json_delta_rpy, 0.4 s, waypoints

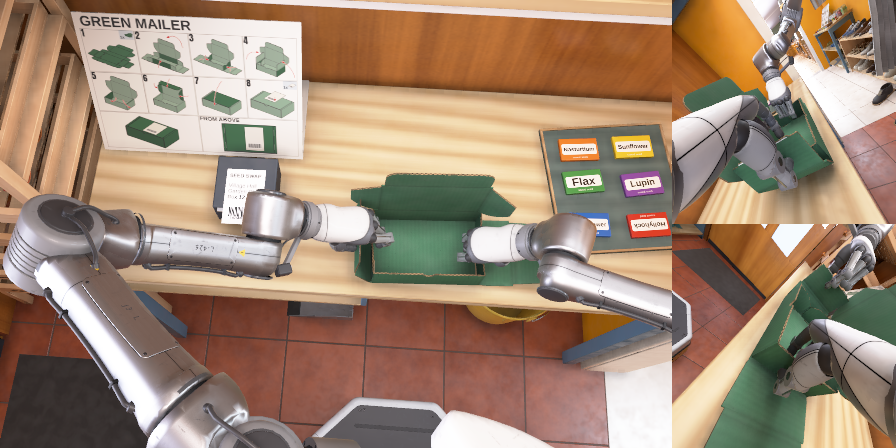R 506 -104 18, 19 1 -98, 1 100 1, 0, tips 19 44 121, 21 57 124, 7 49 67, -13 42 79. L 486 116 98, 4 -32 -95, -12 94 -32, 21, tips 15 -24 122, 17 -75 123, 7 -47 81, -11 -43 71. Base. Camera 128 144 1246, 33 3 -94, 7 -100 -1

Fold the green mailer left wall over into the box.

{"right": {"position": {"x": -1.1, "y": -1.6, "z": -10.0}, "rotation": {"roll": -0.2, "pitch": 1.1, "yaw": 0.1}, "thumb": {"thumb_x": 1.5, "thumb_y": 17.2, "thumb_z": -8.7}, "index": {"index_x": 0.3, "index_y": -8.9, "index_z": -3.8}, "middle": {"middle_x": 0.1, "middle_y": -0.6, "middle_z": 0.2}, "ring": {"ring_x": 0.4, "ring_y": 1.8, "ring_z": 5.8}}, "left": {"position": {"x": 2.5, "y": -44.7, "z": 3.0}, "rotation": {"roll": -0.2, "pitch": 0.0, "yaw": 0.0}, "grip": 0.06, "thumb": {"thumb_x": 0.8, "thumb_y": -5.4, "thumb_z": -0.5}, "index": {"index_x": -0.4, "index_y": 0.1, "index_z": -0.3}, "middle": {"middle_x": 0.0, "middle_y": 0.3, "middle_z": -0.4}, "ring": {"ring_x": 0.2, "ring_y": 0.0, "ring_z": 0.8}}, "base": {"forward": -0.1, "left": -0.1, "turn_left": 0.0}}
